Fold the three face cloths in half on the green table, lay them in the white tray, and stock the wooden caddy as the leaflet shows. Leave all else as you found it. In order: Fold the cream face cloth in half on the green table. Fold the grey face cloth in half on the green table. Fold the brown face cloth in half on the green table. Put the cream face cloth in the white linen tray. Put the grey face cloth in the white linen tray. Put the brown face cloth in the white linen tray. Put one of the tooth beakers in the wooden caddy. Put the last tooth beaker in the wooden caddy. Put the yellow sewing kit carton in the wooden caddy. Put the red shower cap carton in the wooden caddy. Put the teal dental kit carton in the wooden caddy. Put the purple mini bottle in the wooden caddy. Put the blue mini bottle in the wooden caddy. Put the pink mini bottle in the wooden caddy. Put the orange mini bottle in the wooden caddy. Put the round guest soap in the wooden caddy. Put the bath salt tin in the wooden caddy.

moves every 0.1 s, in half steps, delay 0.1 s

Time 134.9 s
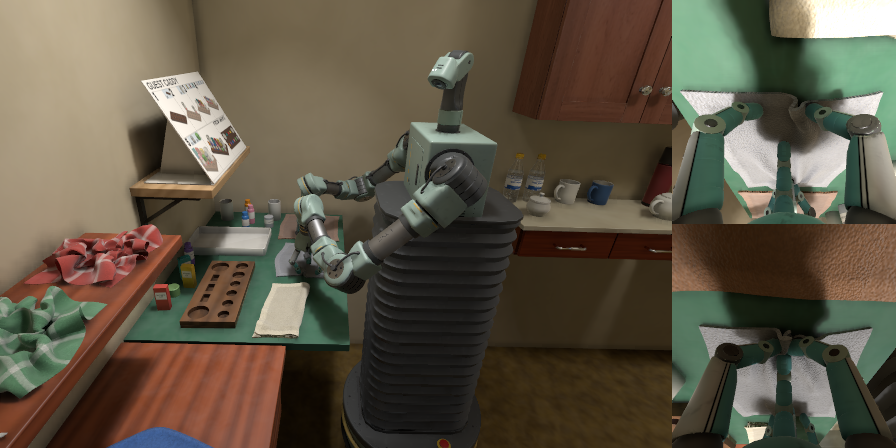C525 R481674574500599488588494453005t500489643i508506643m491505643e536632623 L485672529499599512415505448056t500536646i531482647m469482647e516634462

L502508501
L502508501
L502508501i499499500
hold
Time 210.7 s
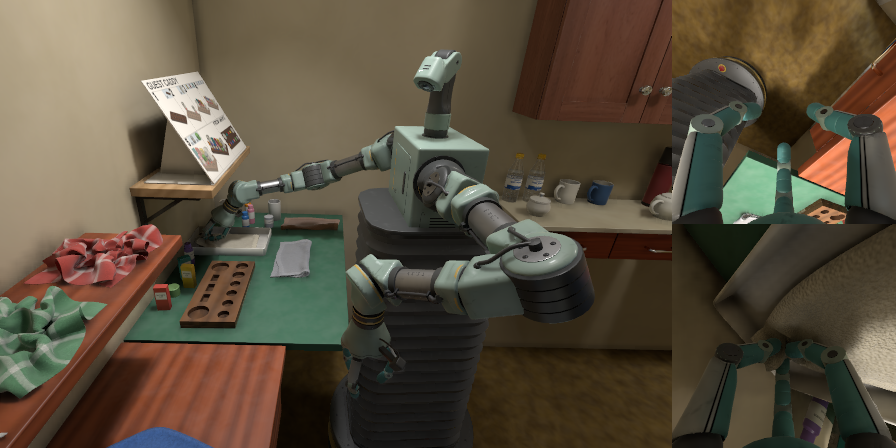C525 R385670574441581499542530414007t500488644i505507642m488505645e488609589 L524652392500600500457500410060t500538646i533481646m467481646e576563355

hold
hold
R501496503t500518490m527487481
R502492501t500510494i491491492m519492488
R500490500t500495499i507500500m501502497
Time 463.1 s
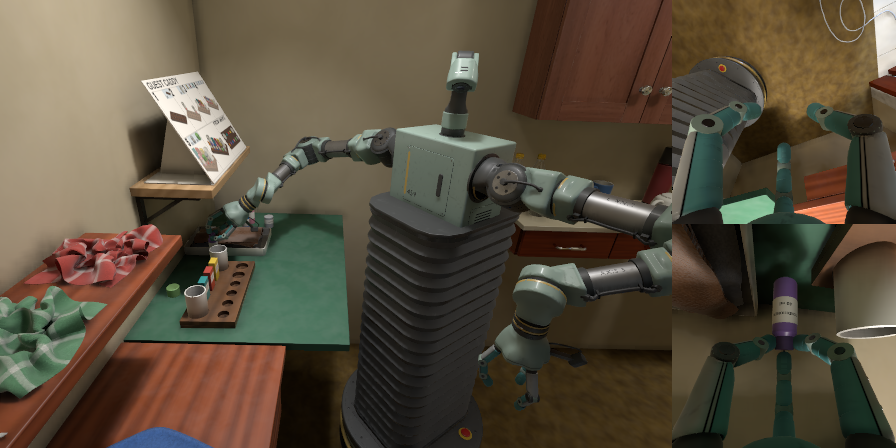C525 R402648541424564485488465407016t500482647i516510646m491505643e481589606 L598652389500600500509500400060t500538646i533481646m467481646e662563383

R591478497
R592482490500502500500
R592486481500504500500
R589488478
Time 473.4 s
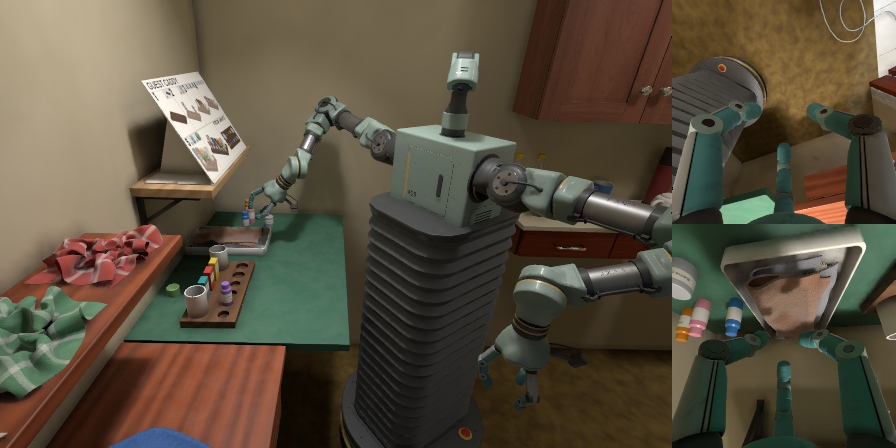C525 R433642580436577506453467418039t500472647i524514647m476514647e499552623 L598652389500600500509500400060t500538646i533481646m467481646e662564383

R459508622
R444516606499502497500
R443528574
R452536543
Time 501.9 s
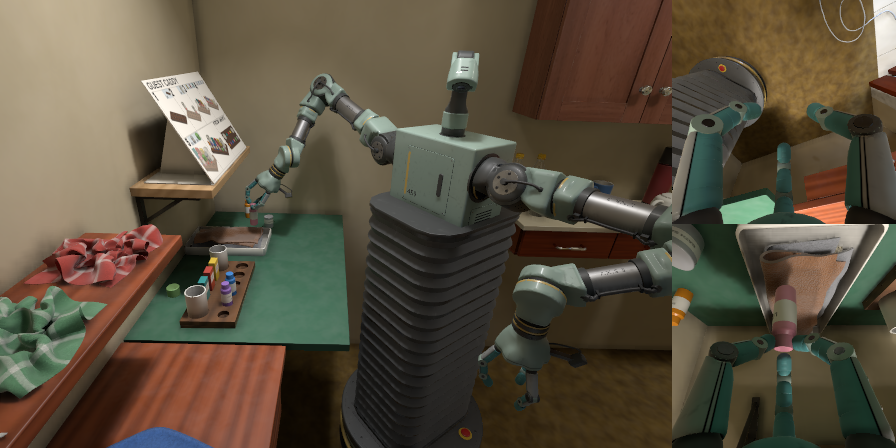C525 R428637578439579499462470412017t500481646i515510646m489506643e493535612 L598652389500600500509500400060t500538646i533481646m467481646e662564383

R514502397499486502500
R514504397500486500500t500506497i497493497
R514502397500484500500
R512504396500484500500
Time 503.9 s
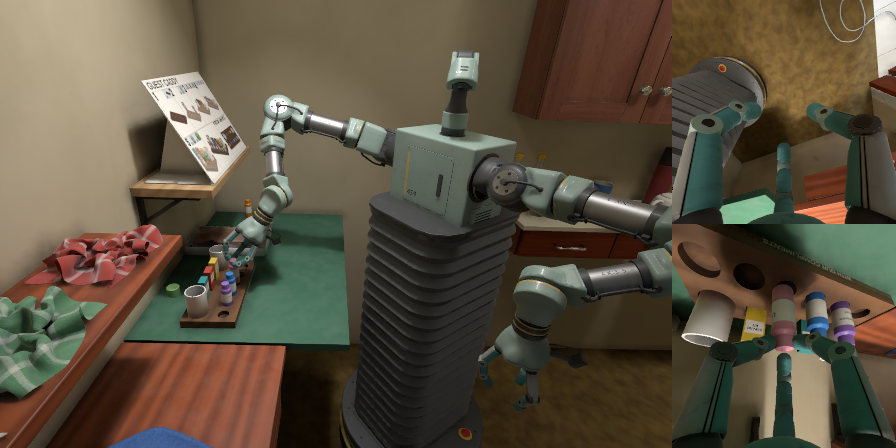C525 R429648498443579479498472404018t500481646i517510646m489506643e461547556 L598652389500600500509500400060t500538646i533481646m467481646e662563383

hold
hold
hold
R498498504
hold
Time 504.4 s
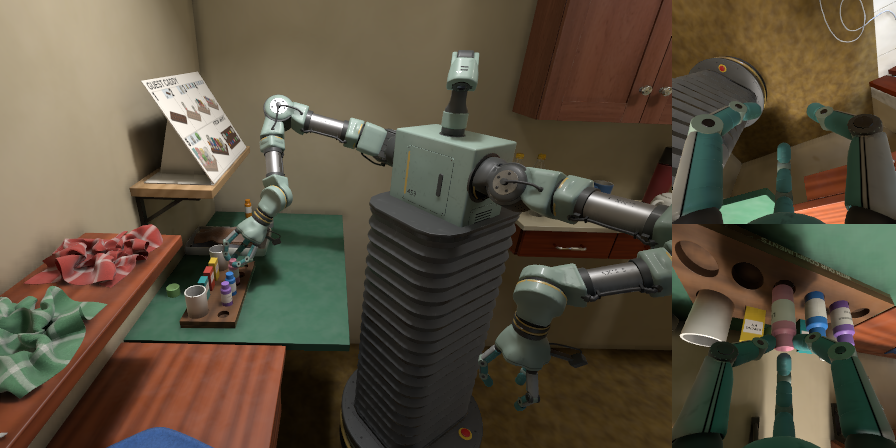C525 R429648498443579478498472404018t500481646i517510646m489506643e461547556 L598652389500600500509500400060t500538646i533481646m467481646e662563383

R499498506
hold
hold
Rt500505498i493494497
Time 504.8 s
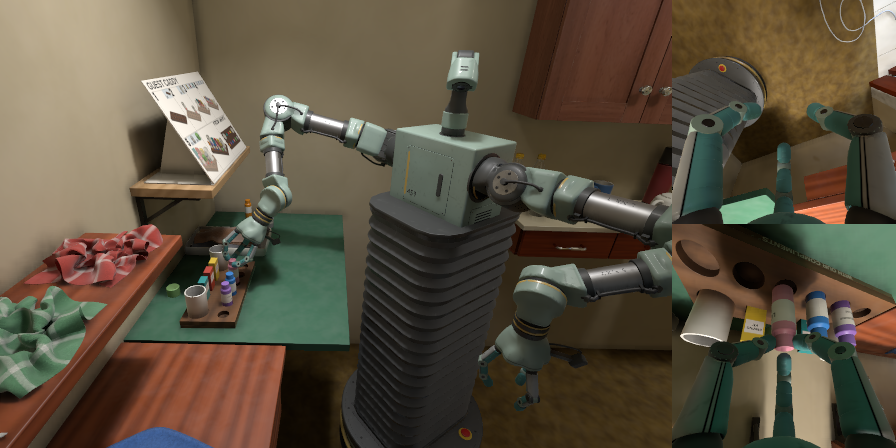C525 R429648499443579478498472404018t500481646i517510646m489506643e461547557 L598652389500600500509500400060t500538646i533481646m467481646e662563383

hold
hold
hold
hold
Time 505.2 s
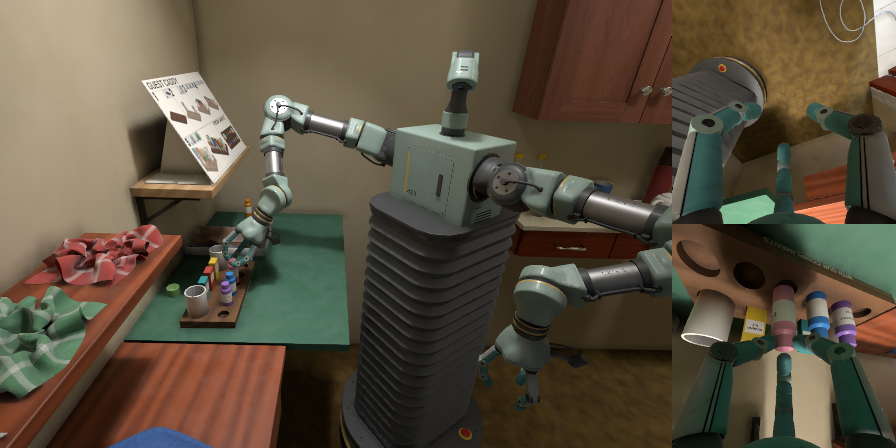C525 R429648499443579478498472404017t500481646i516510646m489506643e461547557 L598652389500600500509500400060t500538646i533481646m467481646e662563383

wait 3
R502498501
R502500501e500498491
R504500502498500499500e501498489
Re501498489
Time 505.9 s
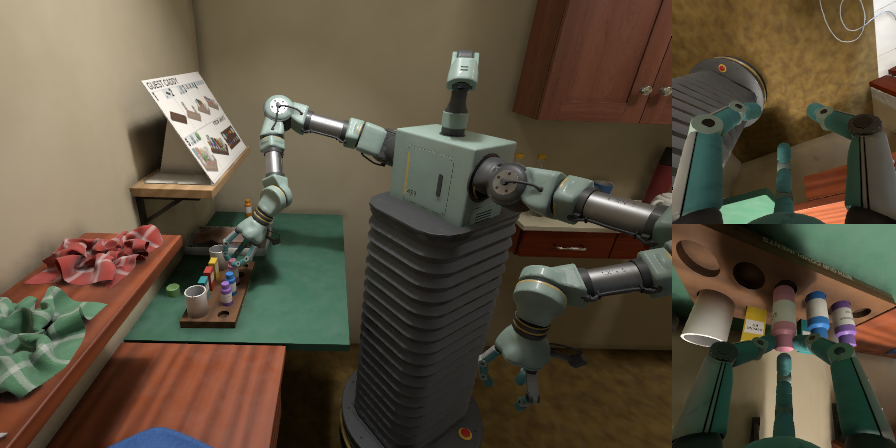C525 R429649499443579478498472404017t500481646i516510646m489506643e461547556 L598652389500600500509500400060t500538646i533481646m467481646e662563383

R504500502496500500500
Re499500497
R503502504
hold
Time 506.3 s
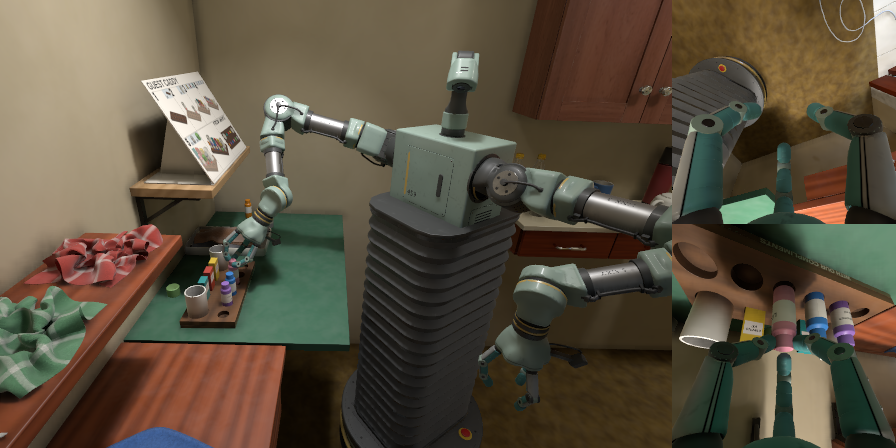C525 R429649498443579477498470405017t500481646i516510646m489506643e461547556 L598652389500600500509500400060t500538646i533481646m467481646e662563383

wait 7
Ri495493497
hold
hold
hold
hold
hold
hold
R502500501
Re499498488
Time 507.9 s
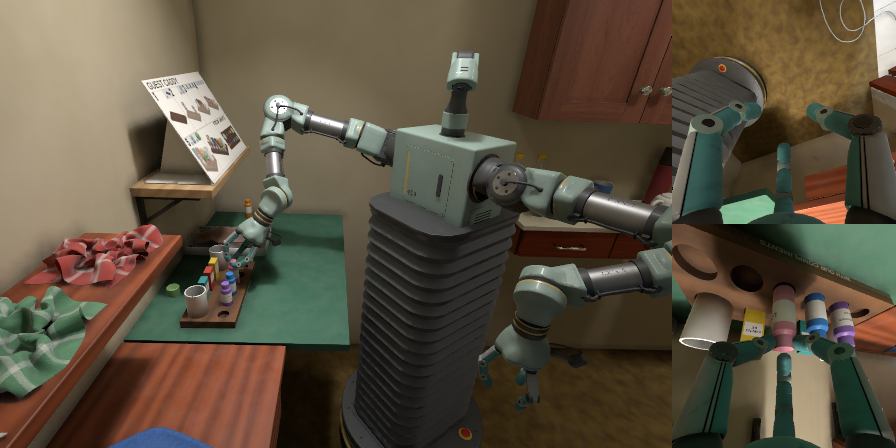C525 R429649499443579477498470405017t500481646i516510646m489506643e461547556 L598652389500600500509500400060t500538646i533481646m467481646e662563383

R502502501
R501502503e500496482
R501502503e500496487
R501504503e500498482
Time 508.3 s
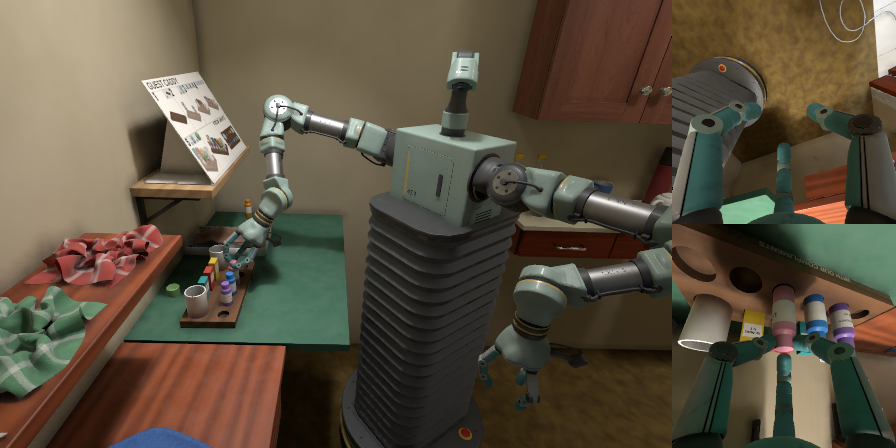C525 R429650498443579477498470405017t500481646i516510646m489506643e461547554 L598652389500600500509500400060t500538646i533481646m467481646e662563383

R501504503e500496482
R501504503e500498482
R501506503e500496478
R501506503e500498478
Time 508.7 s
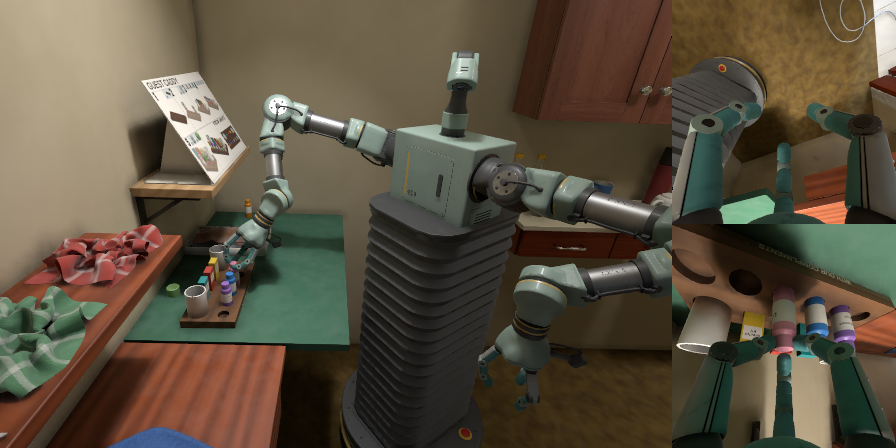C525 R429651499443579477498470405017t500481646i516510646m489506643e461546552 L598652389500600500509500400060t500538646i533481646m467481646e662563383

R501506503e500496478
R501506503e501496476
R501506503e501496476
R501506503e501496476
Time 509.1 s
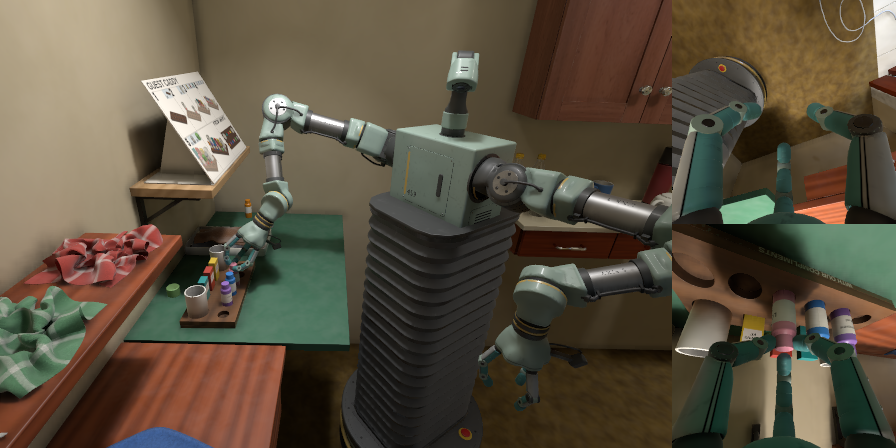C525 R429653499443579477498470405017t500481646i516510646m489506643e461545548 L598652389500600500509500400060t500538646i533481646m467481646e662563383

R501504503e501496480
R503504504e501498480
R501498503i496492497e499502502
Re498504508
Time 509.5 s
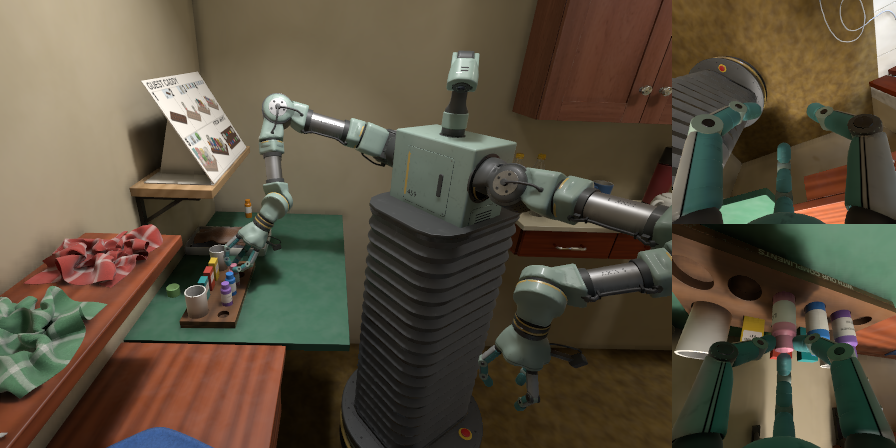C525 R429653499443579477498470405017t500482646i515510646m489506643e461545546 L599652389500600500509500400060t500538646i533481646m467481646e662563383

hold
hold
hold
hold
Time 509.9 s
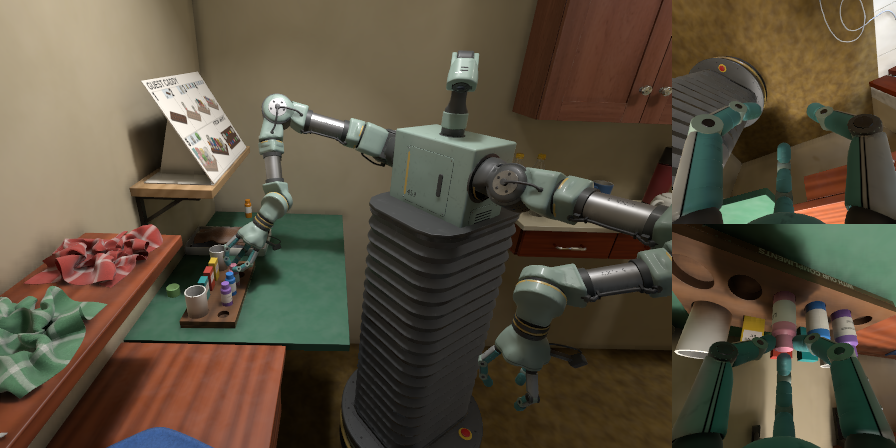C525 R429653499443579477498470405017t500481646i516510646m489506643e461545547 L598652389500600500509500400060t500538646i533481646m467481646e662563383

R503500504t500504499i497494498
Rt500501499i499498499
Rt500499500i501500500m499500500
Rt500498500i502501500m498501500
Rt500497500i503501500m496502500
Rt500496500i504502500m496503500
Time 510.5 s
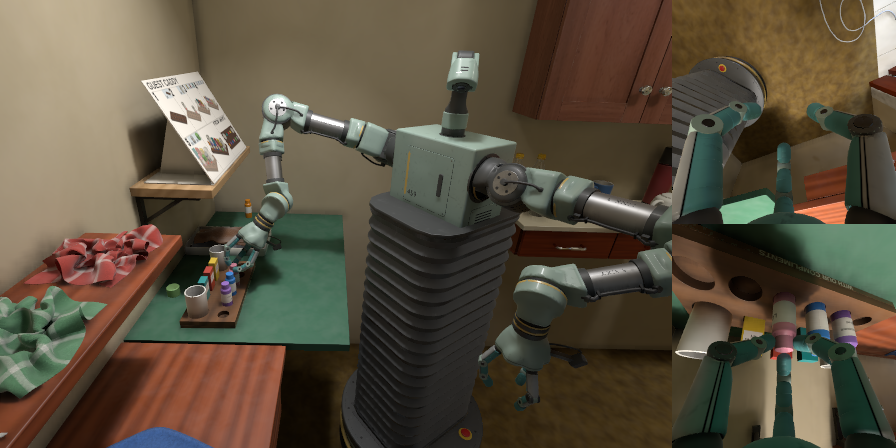C525 R429653499443579477498470405020t500479646i517511646m488507643e461545547 L598652389500600500509500400060t500538646i533481646m467481646e662563383

Rt500495500i506502500m492505502
Rm492505503
Rt500497501m493504503
hold
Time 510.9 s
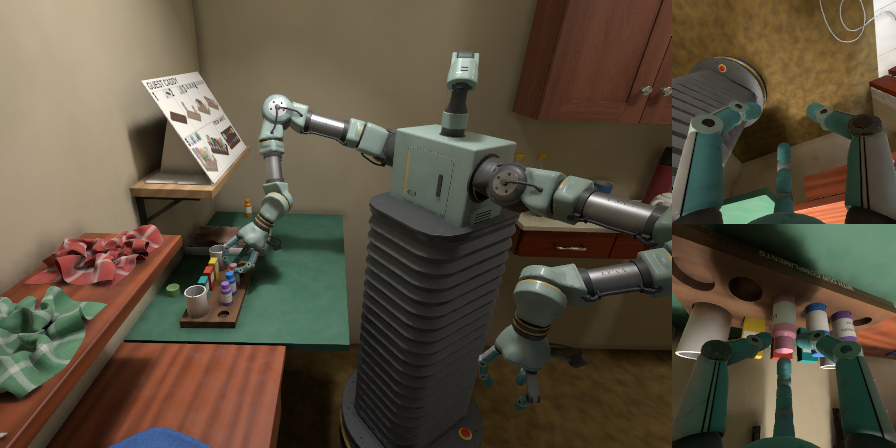C525 R429653499443579477498470405032t500475646i522513646m482511645e461545547 L598652389500600500509500400060t500538646i533481646m467481646e662563383

Rm497501501
hold
Rm499501500
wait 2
R513480509i501501500m499500500e503488517
R527462518e506482541
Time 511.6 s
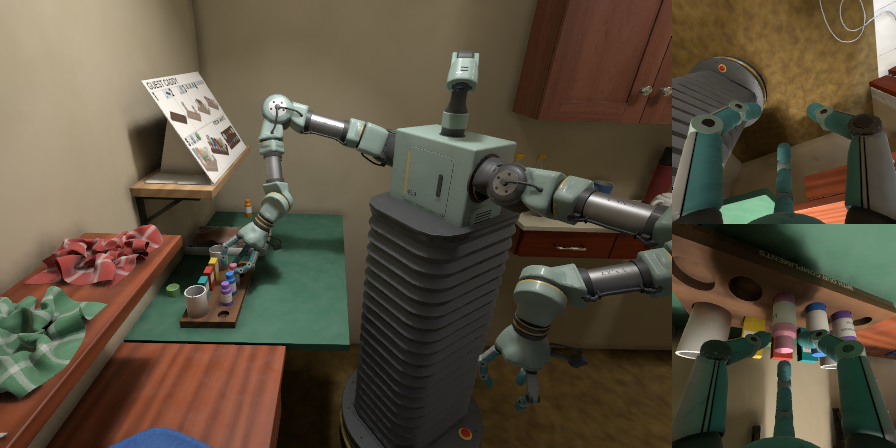C525 R429653499443579477498470405037t500473647i523513646m477514646e461545547 L598652389500600500509500400060t500538646i533481646m467481646e662563383

R541446543e510482588
R547442571498502499500e518480607
R540452598498508499500e523484619
R529468615500516500500e527488615
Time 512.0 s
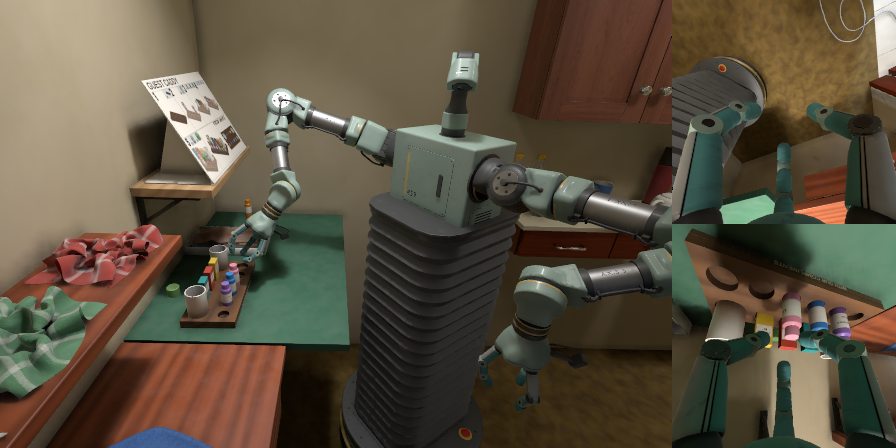C525 R436645506443579477497470405039t500473647i524514646m476513646e462543559 L598652389500600500509500400060t500538646i533481646m467481646e662563383

R513484625500524500500e531502612
R504494630500530500500
R499498631500534500500
R498498633500536500500
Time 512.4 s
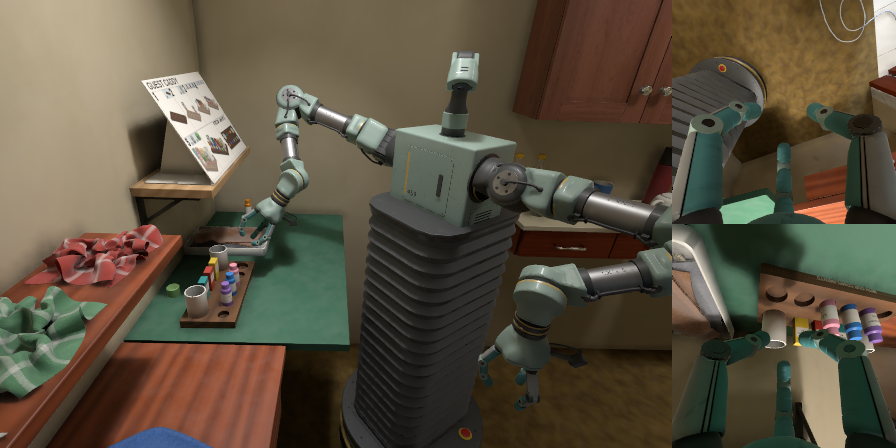C525 R438642530440579486482470406039t500473647i524514646m476513646e470542584 L598652389500600500509500400060t500538646i533481646m467481646e662563383

R498496633501538503500
R498496633499538502500e553508590
R497498631500536500500
R494498631500534500500
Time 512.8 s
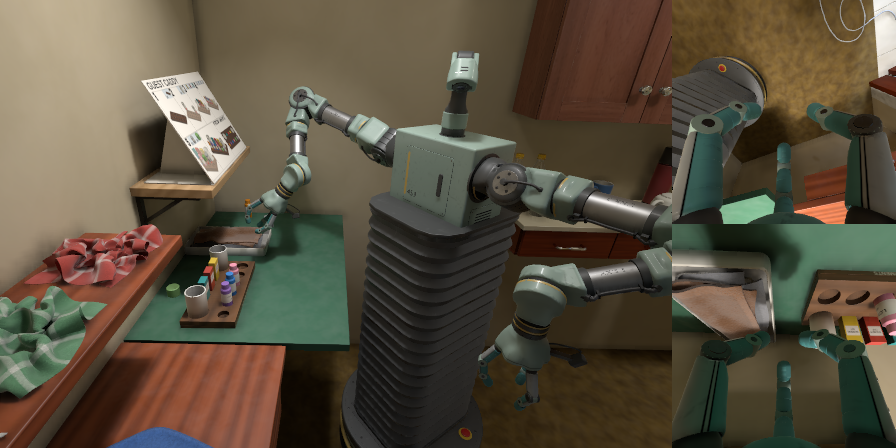C525 R438642553438578499462469413039t500473647i524514646m476513646e479544601 L598652389500600500509500400060t500538646i533481646m467481646e662563383

R491500630502532501500e546478543
R488500631502532501500e539468529
R485498631502532501500e532462516
R484496633500532500500e529464513
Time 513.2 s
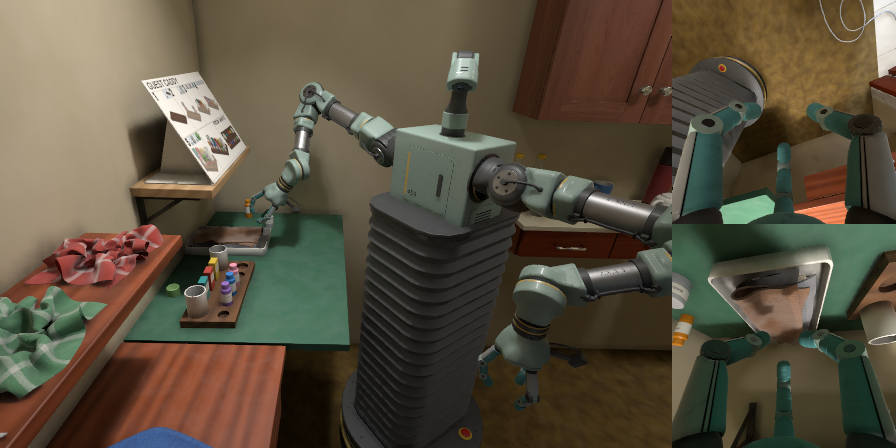C525 R435642575439578510447469421039t500473647i524514646m476513646e487539608 L598652389500600500509500400060t500538646i533481646m467481646e662564383

R484498633500532500500e526470511
R484498633502530501500e522476509
R485500631502530501500e517482506
R484498631502530501500
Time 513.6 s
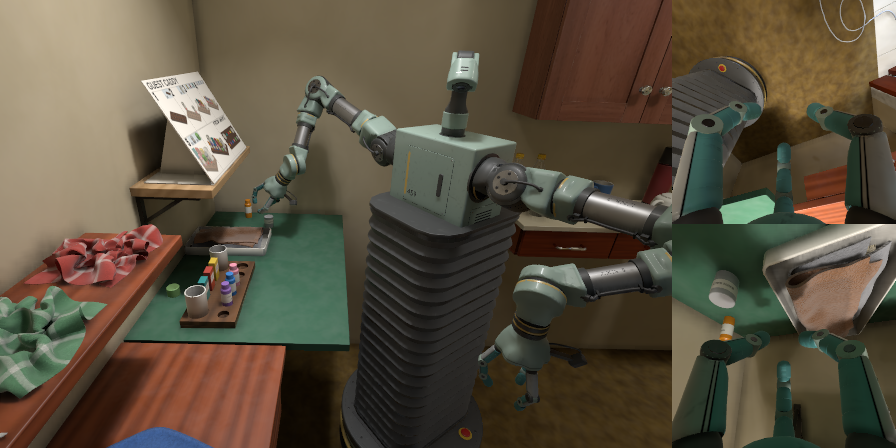C525 R433642598441578521434469432039t500473647i524514646m476513646e491535610 L598652389500600500509500400060t500538646i533481646m467481646e662564383

R480498629500528500500
R475498626500524500500
R459500622500516500500
R446504616
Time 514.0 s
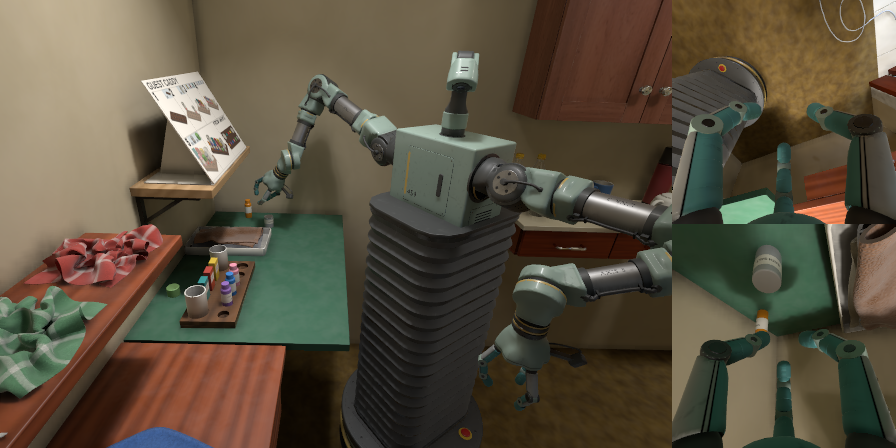C525 R429642617445578529425469441039t500473647i524514646m476513646e493534611 L598652389500600500509500400060t500538646i533481646m467481646e662564383

R434510610
R432516600
R441526578
R455532549
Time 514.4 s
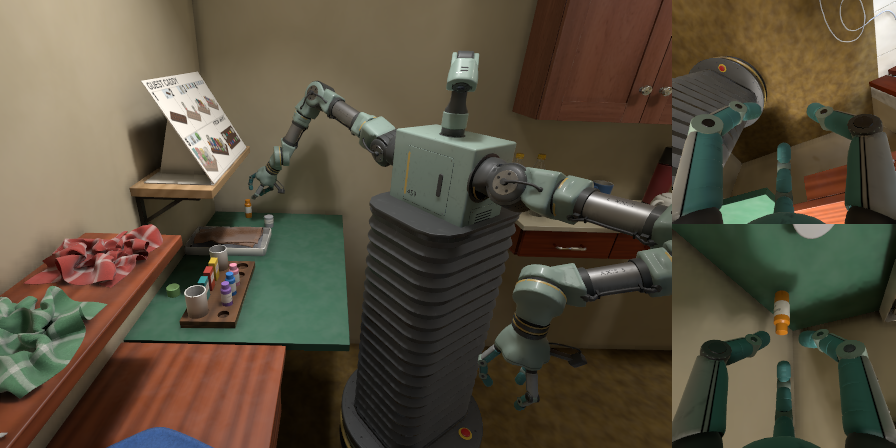C525 R418645636446579530424469443039t500473647i524514646m476513646e490539611 L598652389500600500509500400060t500538646i533481646m467481646e662564383

R475526523
hold
hold
hold
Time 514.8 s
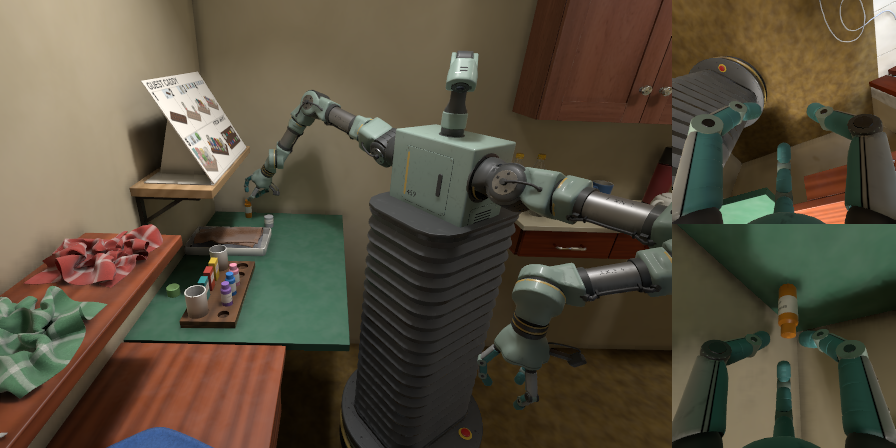C525 R413649640446578530424469443039t500473647i524514646m476513646e486547611 L598652389500600500509500400060t500538646i533481646m467481646e662564383

hold
hold
R504498500
R505498498
hold
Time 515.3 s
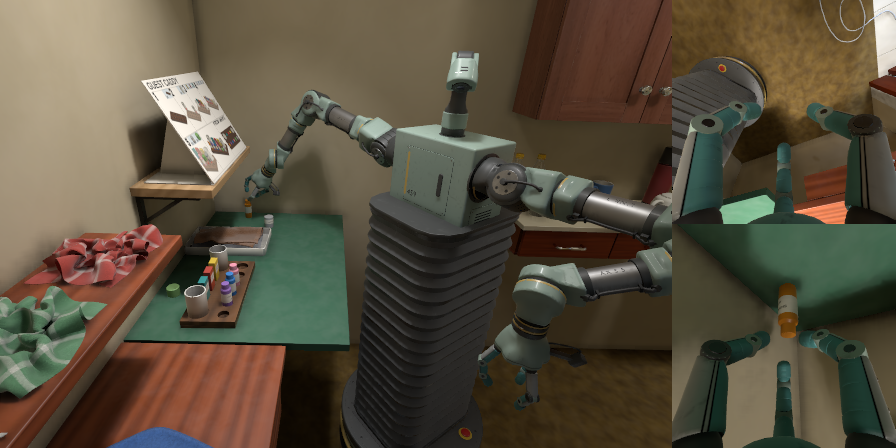C525 R413649640446578530424469443039t500473647i524514646m476513646e486547611 L598652389500600500509500400060t500538646i533481646m467481646e662564383

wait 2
R503496499
hold
Re508506511
hold
Re520512523
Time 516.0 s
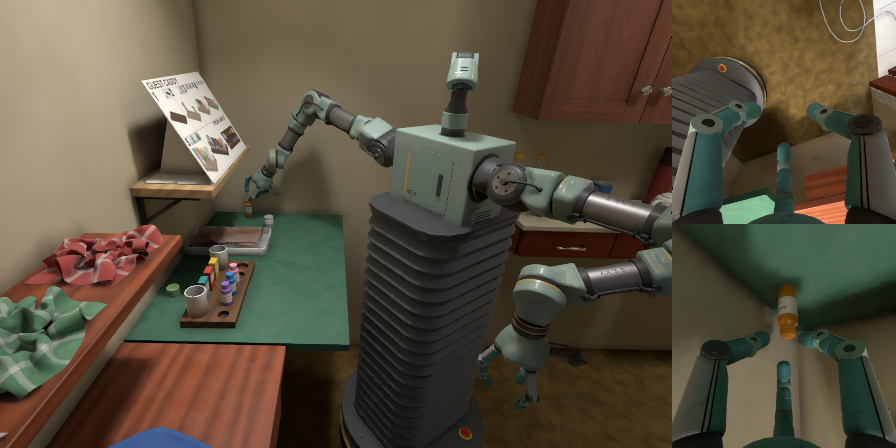C525 R413649640446578530424469443039t500473647i524514646m476513646e488547612 L598652389500600500509500400060t500538646i533481646m467481646e662564383

Re520514523
Re523516525
Re521518524
Re524516523
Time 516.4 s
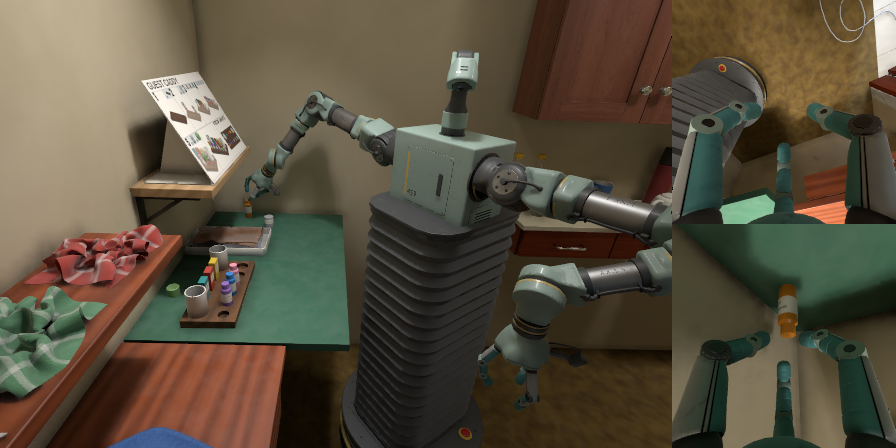C525 R414649640445578530424469443039t500473647i524514646m476513646e490549615 L598652389500600500509500400060t500538646i533481646m467481646e662564383

Re522518522
Re522520522
Re522524522
Re521524522
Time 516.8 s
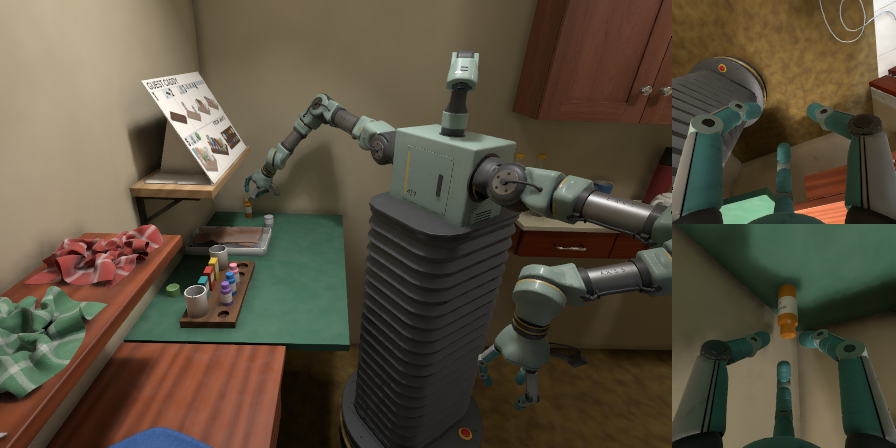C525 R414649640446578530424469443039t500473647i524514646m476513646e494552619 L598652389500600500509500400060t500538646i533481646m467481646e662564383

Re520522519
Re521520517
Re517520515
Re517524515
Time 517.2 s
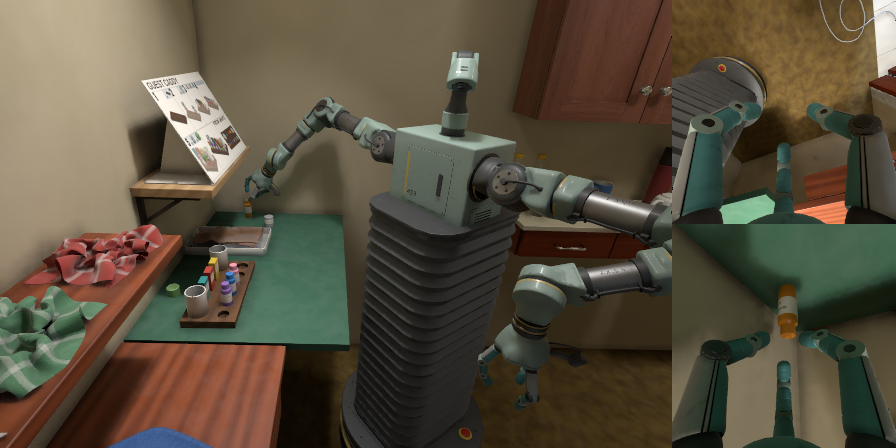C525 R414649640446578530424469443039t500473647i524514646m476513646e498555622 L598652389500600500509500400060t500538646i533481646m467481646e662564383

hold
Re516520513
Re514520512
Re516522513
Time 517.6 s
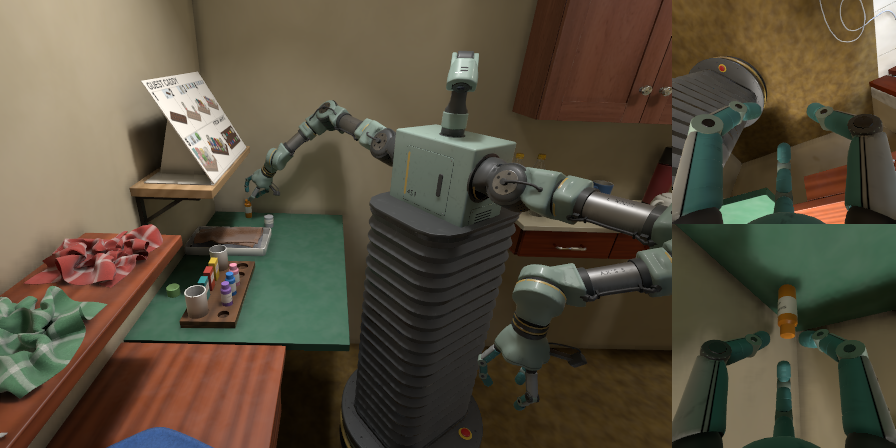C525 R414649640446578530424469443039t500473647i524514646m476513646e501560625 L598652389500600500509500400060t500538646i533481646m467481646e662564383

Re514524512
hold
Re511524510
Re513520509
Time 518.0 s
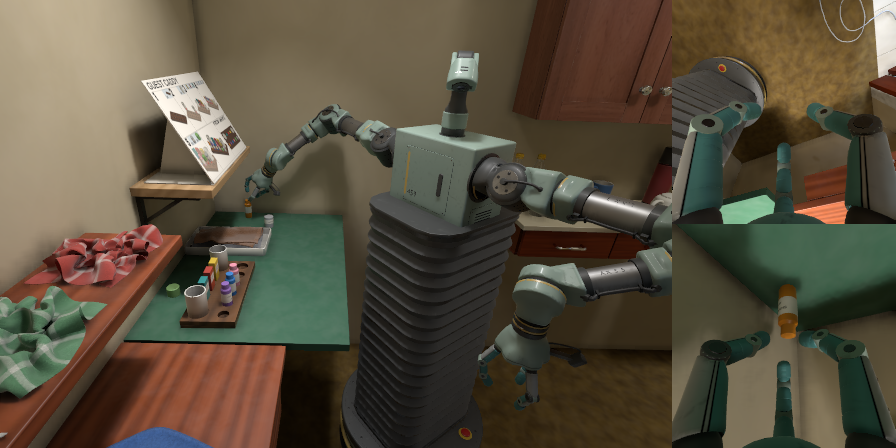C525 R414649640445578530424469443039t500473647i524514646m476513646e503563627 L598652389500600500509500400060t500538646i533481646m467481646e662564383

R501496498e517524511
Re513524509
Re513524509
R502496501e514526507 Le498502499
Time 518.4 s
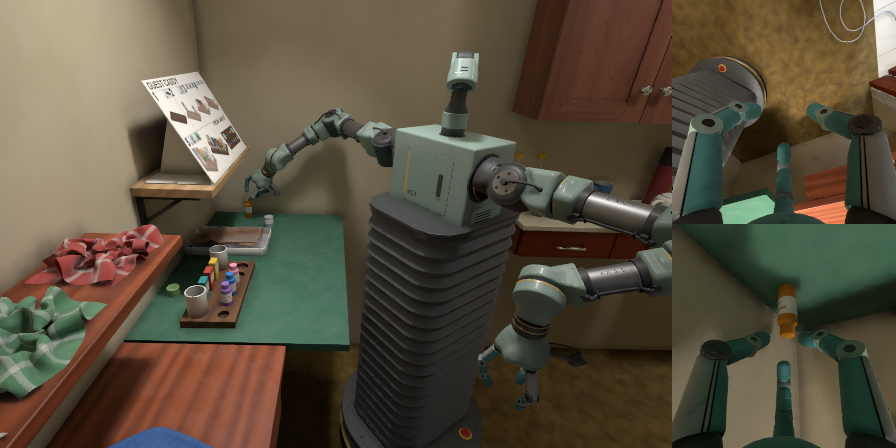C525 R414649640445578530424469443039t500473647i524514646m476513646e505566628 L598652389500600500509500400060t500538646i533481646m467481646e662564383

Re514526507 Le496500498
Re514528507 Le496498498
Re513530505
Re513532505
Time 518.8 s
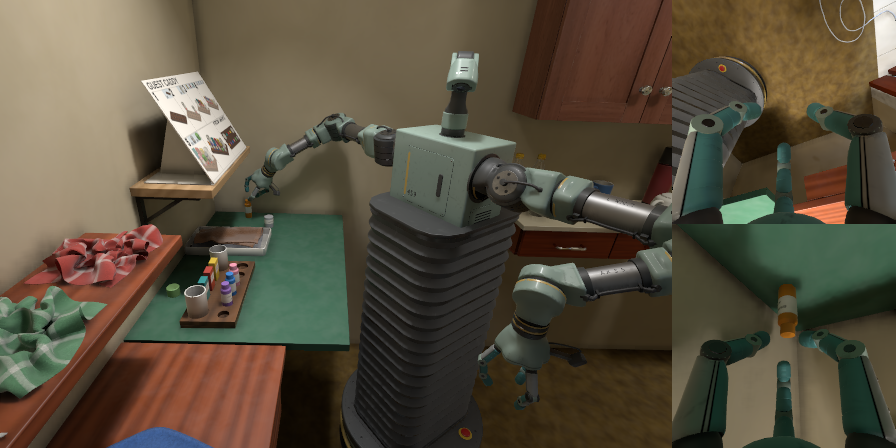C525 R414649640446578530424469443039t500473647i524514646m476513646e508572630 L598652389500600500509500400060t500538646i533481646m467481646e662564383

Re513534505
hold
hold
hold
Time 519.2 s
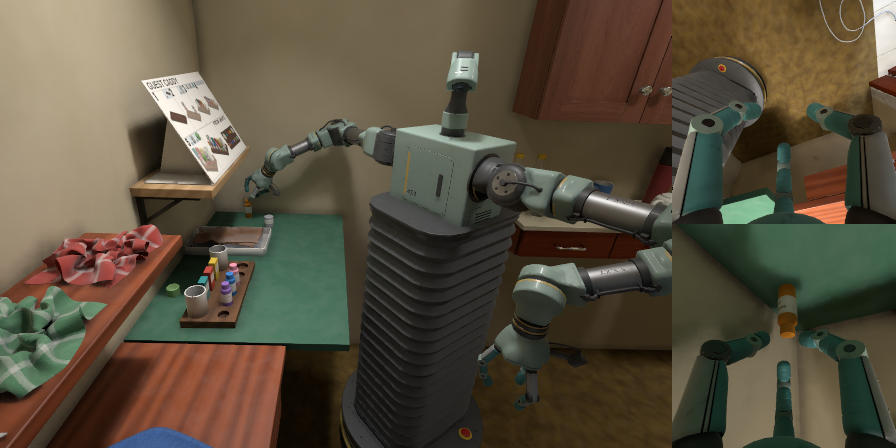C525 R414649640446578530424469443039t500473647i524514646m476513646e510576631 L598652389500600500509500400060t500538646i533481646m467481646e662563383

hold
R497500501
R493504501501500503500
R486512502
R482516504
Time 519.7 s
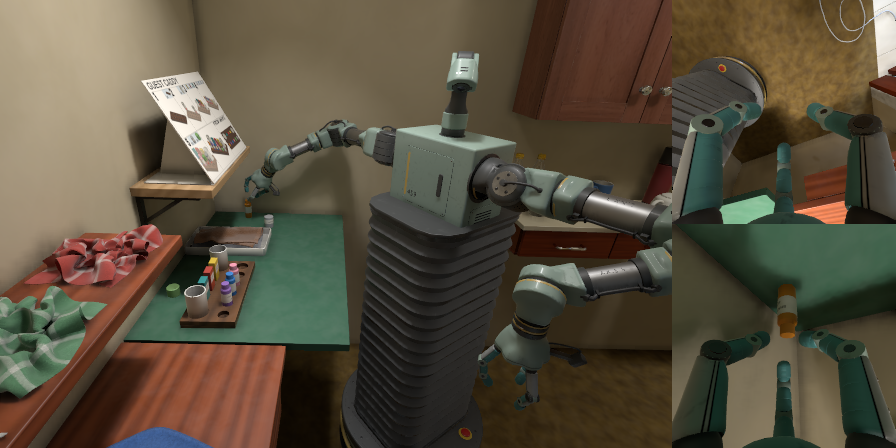C525 R413650640445578530424469443039t500473647i524514646m476513646e509576630 L598652389500600500509500400060t500538646i533481646m467481646e662563383

R480522508
R480522508
R485520508
R490512506
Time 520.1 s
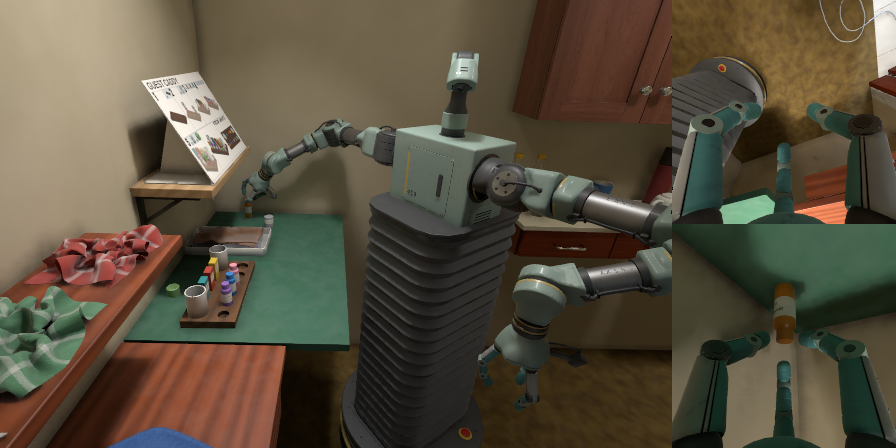C525 R409653641445578531424468443039t500473647i524514646m476513646e504575628 L598652389500600500509500400060t500538646i533481646m467481646e662563383

R496506504
hold
hold
R502496501
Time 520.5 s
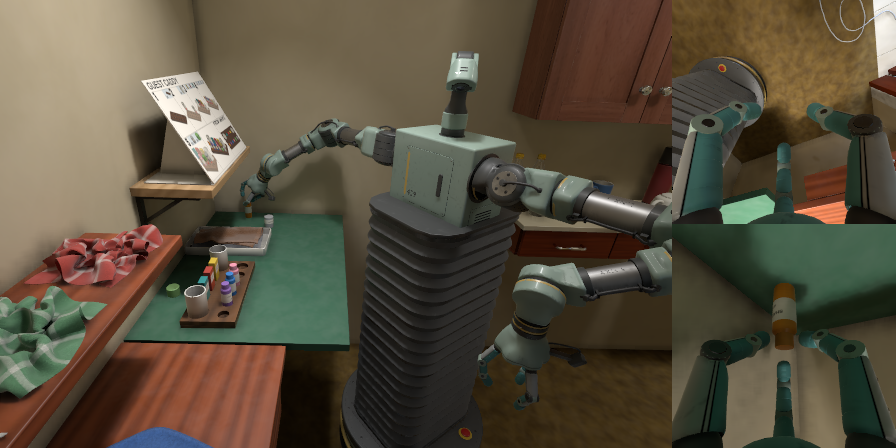C525 R408656642445578530424468443039t500473647i524514646m476513646e502575626 L598652389500600500509500400060t500538646i533481646m467481646e662563383

hold
Rt500505499i497498500m503498500
Rt500506499i491495500m509495500
Rt500506500
Rt500504500i496498500m504498500
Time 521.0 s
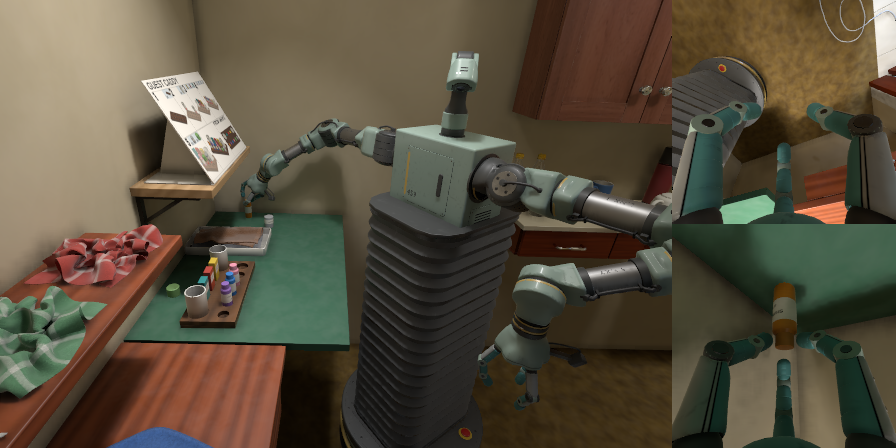C525 R408655642445578530424468443026t500478646i518511647m482510647e502575626 L598652389500600500509500400060t500538646i533481646m467481646e662563383

Rt500504500i497498500m503499500
Rt500502499i497498499m503499499
Rt500504498i492495497m507496497
Ri493495496
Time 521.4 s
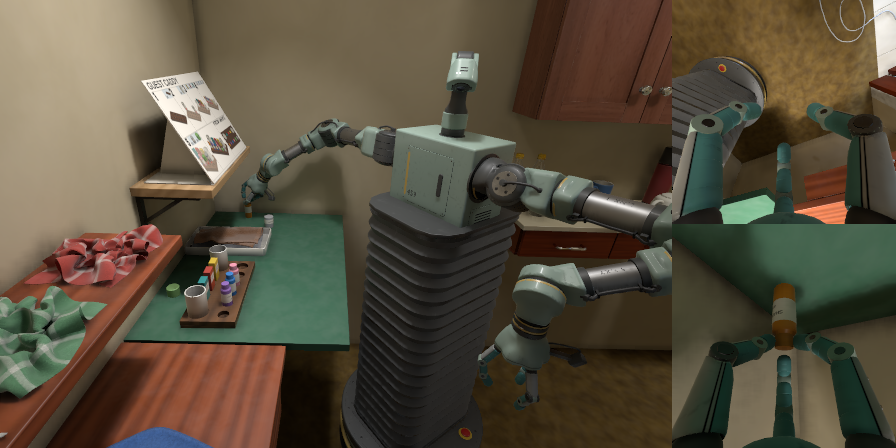C525 R408656642445578530424468443020t500480646i516510647m486508646e502575626 L598652389500600500509500400060t500538646i533481646m467481646e662563383

Rt500505498i493495497m505497498
hold
Rt500506498i496494497
hold
